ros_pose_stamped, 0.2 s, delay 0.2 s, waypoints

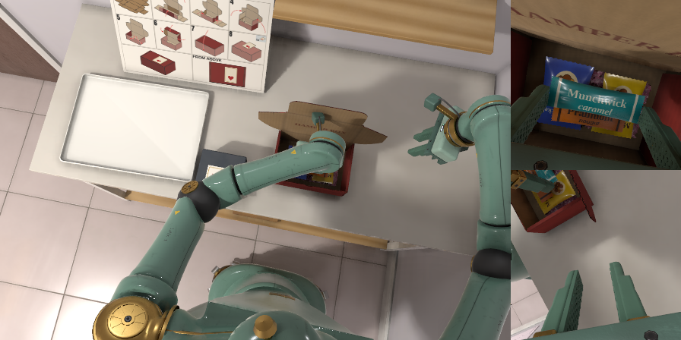R 549 -235 1012, -1 30 -95, 97 -24 -8, 29. L 509 -20 884, 21 1 -98, 4 -100 0, 92. Base. Camera 217 68 1923, 21 5 -98, 21 -98 -1
right_pose: {position: {x: 0.5490, y: -0.2348, z: 1.0122}, orientation: {x: -0.781, y: -0.606, z: -0.089, w: 0.122}}
right_gripper: {position: 0.0294}
left_pose: {position: {x: 0.5086, y: -0.0196, z: 0.8844}, orientation: {x: -0.994, y: -0.021, z: -0.107, w: 0.002}}
left_gripper: {position: 0.0921}
base: {forward: 0.0000, left: 0.0000, turn_left: 0.000}

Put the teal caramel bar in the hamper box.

right_pose: {position: {x: 0.5494, y: -0.2341, z: 1.0124}, orientation: {x: -0.781, y: -0.605, z: -0.090, w: 0.123}}
left_pose: {position: {x: 0.5102, y: -0.0172, z: 0.8484}, orientation: {x: -0.994, y: -0.017, z: -0.112, w: -0.002}}
left_gripper: {position: 0.1011}
base: {forward: 0.0002, left: 0.0000, turn_left: 0.000}
